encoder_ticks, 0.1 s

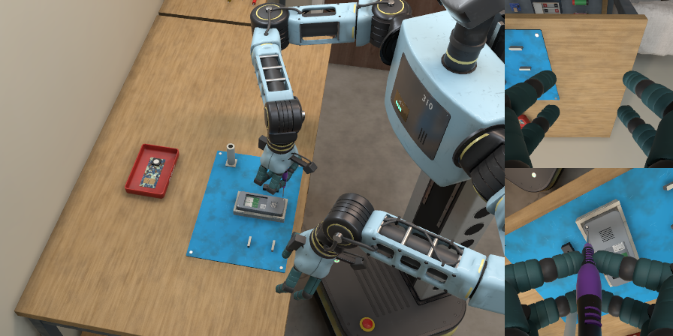R joints 84 28 -85 109 -96 94 -135, 408 -44 87, 2 -1 -100, 81 59 1, 3, tips 18 -10 107, 19 9 107, -19 5 109, -19 -5 109. L joints 124 67 -116 118 97 -70 -70, 479 233 178, 31 -17 -94, 49 87 0, 58, tips 19 37 131, 19 -36 131, -19 -37 131, -19 36 131. Torso joints 653. Base. Camera 707 680 1135, -19 -59 -79, -95 31 0
2999,2362,1078,3285,956,3114,510,3,18,-10,107,19,9,107,-19,5,109,-19,-5,109,3460,2808,732,3394,3150,1251,1257,58,19,37,131,19,-36,131,-19,-37,131,-19,36,131,653,0,0,2048

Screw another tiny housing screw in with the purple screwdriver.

3006,2351,1071,3266,960,3103,202,0,17,0,99,27,-6,93,-19,-13,92,-19,13,92,3460,2809,732,3394,3150,1251,1257,58,19,37,132,19,-37,131,-19,-37,131,-19,37,131,653,0,0,2048
